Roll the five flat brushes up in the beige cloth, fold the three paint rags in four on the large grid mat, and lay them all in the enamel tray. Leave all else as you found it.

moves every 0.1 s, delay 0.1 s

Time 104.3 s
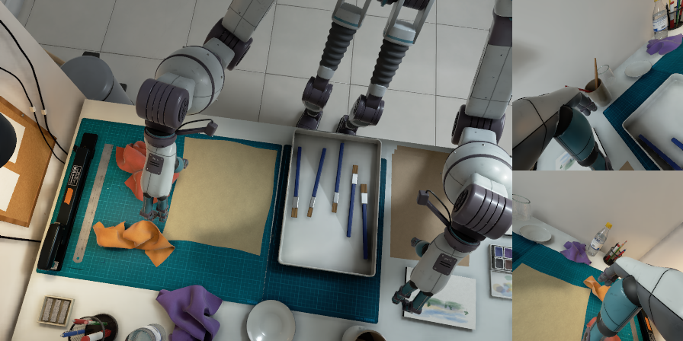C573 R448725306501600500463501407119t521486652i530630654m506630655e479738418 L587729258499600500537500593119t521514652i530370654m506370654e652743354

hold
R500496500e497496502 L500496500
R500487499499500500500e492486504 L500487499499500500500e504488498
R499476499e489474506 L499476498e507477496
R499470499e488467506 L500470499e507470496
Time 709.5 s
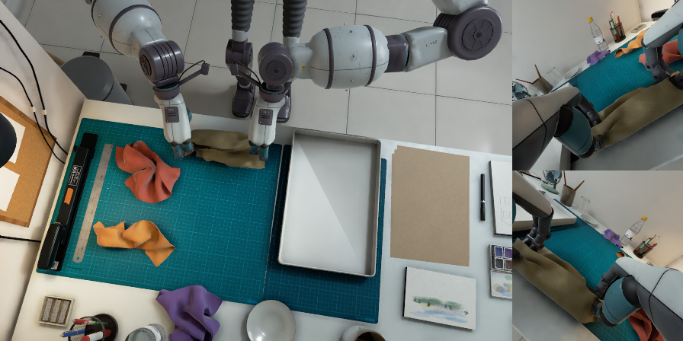C573 R451752348502600500503500400001t522550650i529570653m506573653e380705468 L500751347499600500510500599014t522457652i529423654m506423654e619686389

Rt500503499i500497500 Lt500498500i500502500
hold
R500499500m500499500 L500499500m500501500
R500498500t500503499i500497499m500498500 L500498500i500503499
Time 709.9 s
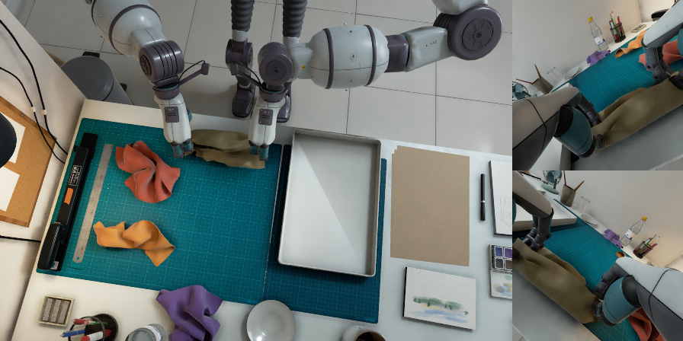C573 R451752348502600500503500400001t522550651i529570653m506572653e380705468 L500751347499600500510500599013t522457652i529423654m506423653e619686389

R500496500 L500497499t500498499m500502500
R500496500t500504499i500497499 L500496499t500498499i500503499
R500496499 L500495499t500497499
R500496499 L500496500t500497500i500502500m500501500
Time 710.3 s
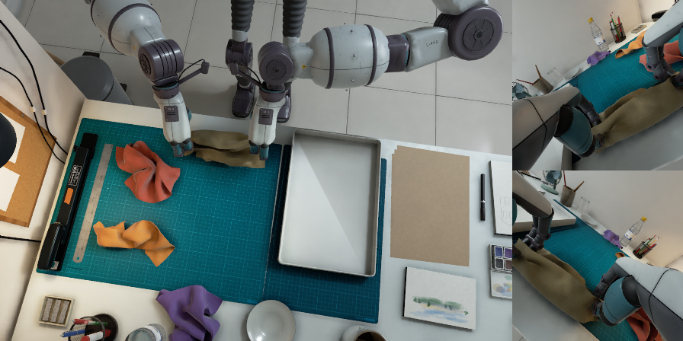C573 R450751348502600500503500400000t522550651i529569653m506571653e379705467 L500750347499600500510500599009t522455652i529426653m506425654e619686389

R500495500i500496499 L500496500t500497500i500502500
R500496500 L500496500t500496499i500503499m500502500
R500496500m500499500 L500496499t500495499i500504499m500503500
R500496500t500504499 L500496499t500495498i500504499
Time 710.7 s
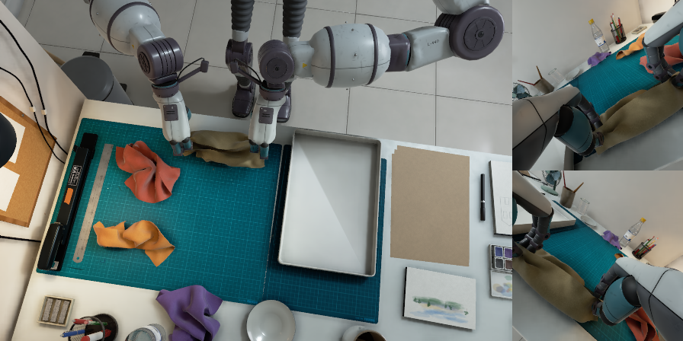C573 R450749348502600500503500400000t522550651i529569653m506571653e379704467 L500748347499600500510500599004t522452651i529428653m506426654e619685389

R500496500 L500496499
R500497499t500505499m500499499 L500496500t500496499i500503499m500502499
R500498500i500496499 L500498500
R500499500m500498500
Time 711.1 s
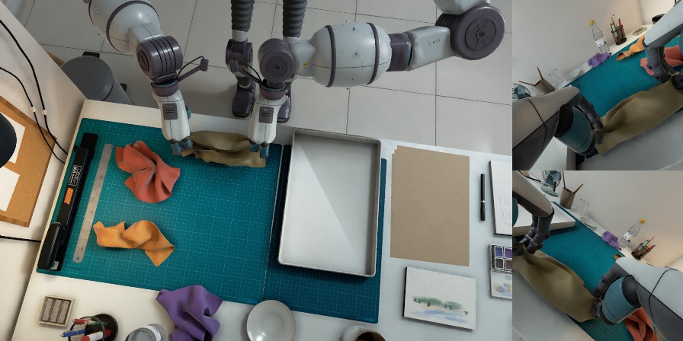C573 R450748348502600500503500400000t522551651i529569653m506570653e379704466 L500747346499600500510500599000t522449650i529430653m506429653e619685389

hold
Li500504499m500501500
Rt500505498i500494498
hold
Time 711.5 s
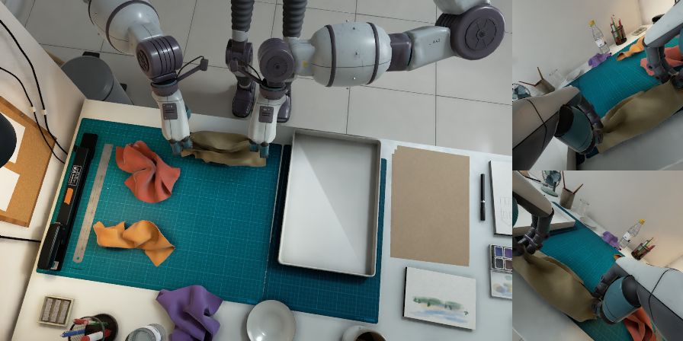C573 R450747348502600500503500400000t522551651i530569654m506569654e379704466 L500746346499600500510500599000t522448651i529430653m506430653e619685389

Lt501496499m500501500
hold
Li500504499
Lm500501500
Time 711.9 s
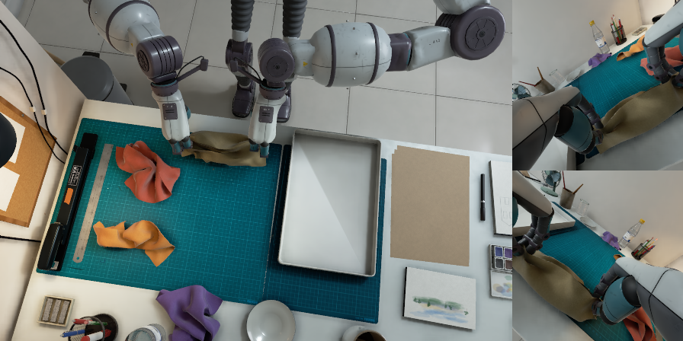C573 R450747348502600500503500400000t522551651i530569654m506569654e379704466 L500746346499600500510500599000t522449651i530430653m506431653e619685389

Li500505499
Lt501495499
Lm500501500
hold
Lt501494498i500506498m500502500
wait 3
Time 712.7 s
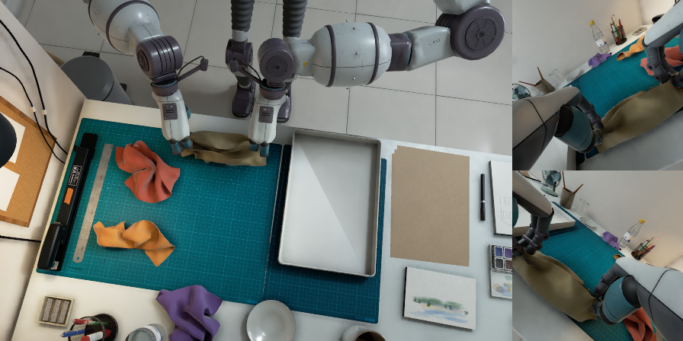C573 R450747348502600500503500400000t522551651i530569654m506569654e379704466 L500746346499600500510500599000t522449652i530430654m506433653e619685389

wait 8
R500498500 L499498499
R500496501 L499496499
R500495501 L499495499t501493498
R501495500 L500495499
R501495500 L500495499e500496497
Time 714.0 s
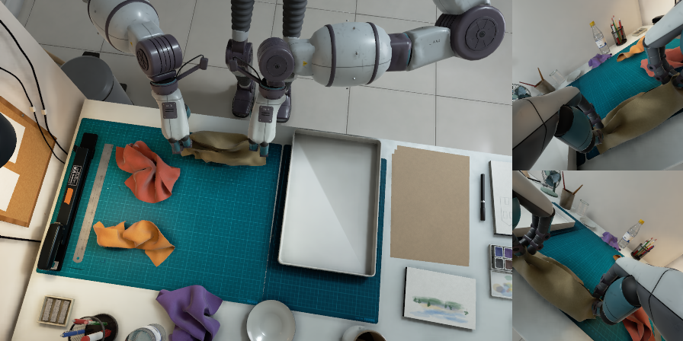C573 R450746349502600500503500400000t522551651i530569654m506569654e379704466 L500745346499600500510500599000t522449652i530430654m506433653e619684388

R501495500 L500495499e500496497
R501495501 L499495499i499507498e500497497
R501495501 L499495499e500498498
R500495500 L499495499e500498498
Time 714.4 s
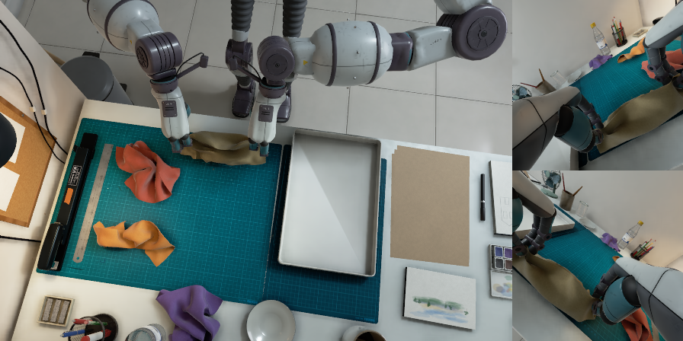C573 R451744349502600500503500400000t522551651i530569654m506569654e378703466 L500743346499600500510500599000t522448652i530430654m506433653e619683387

R500495500 L499495499m500501500
R500496501 L499496499
R500496501 L499495498
R500497500 Li500507498
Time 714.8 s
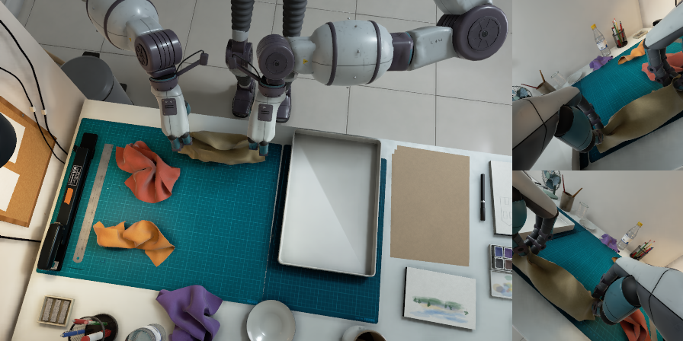C573 R451742349502600500503500400000t522551651i530569654m506569654e378703465 L500741345499600500510500599000t521449652i529430654m506433654e619683386

L500499500
Lm500501499
Lt501492497
hold
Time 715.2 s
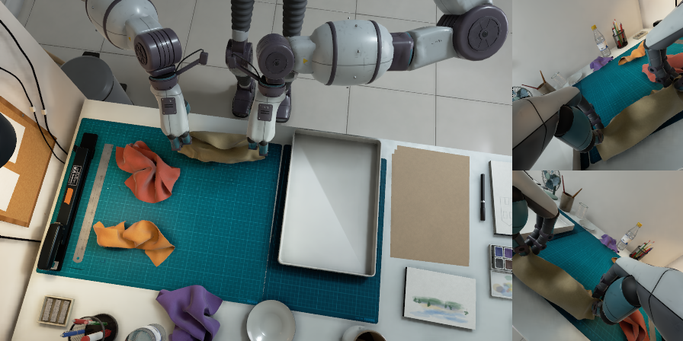C573 R451741349502600500503500400000t522551651i530569654m506569654e378703465 L499740345499600500510500599000t521449652i530431654m506433654e619682386

hold
hold
hold
hold
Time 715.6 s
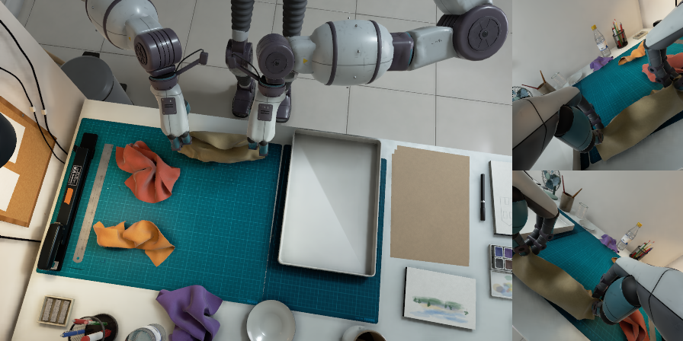C573 R451741349502600500503500400000t522551651i530569654m506569654e378703465 L499740345499600500510500599000t521449652i530431654m506434653e619682386

hold
hold
hold
hold
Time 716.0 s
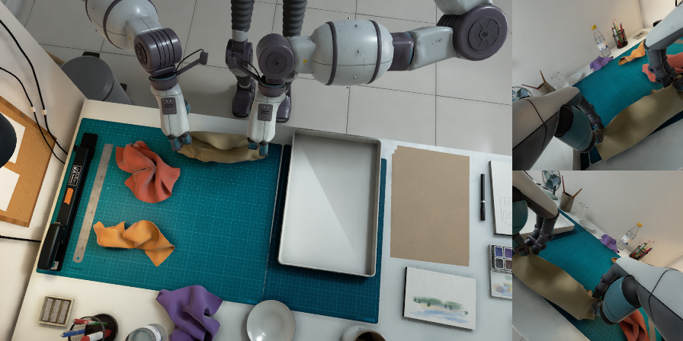C573 R451741349502600500503500400000t522551651i530569654m506569654e378703465 L500740345499600500510500599000t521449652i530431654m506434653e619682386

hold
hold
hold
hold
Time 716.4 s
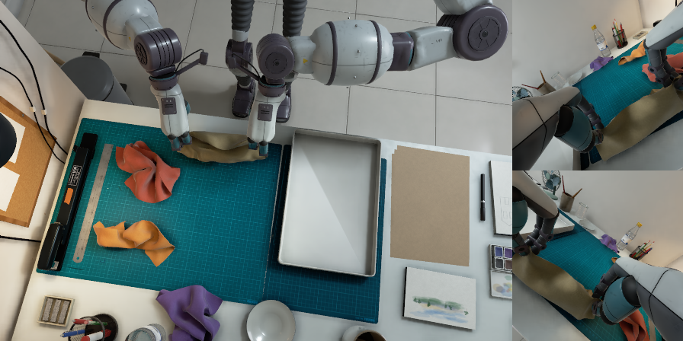C573 R451741349502600500503500400000t522551651i530569654m506569654e378703465 L500740345499600500510500599000t521449652i530431654m506434653e619682386

hold
hold
hold
hold
hold
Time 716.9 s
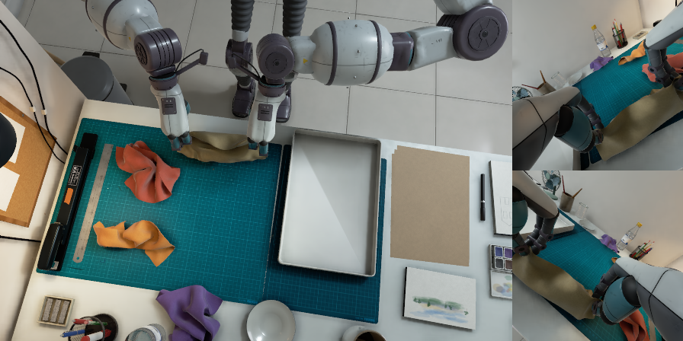C573 R451741349502600500503500400000t522551651i530569654m506569654e378703465 L500740345499600500510500599000t521449652i530431654m506434653e619682386

hold
hold
hold
hold
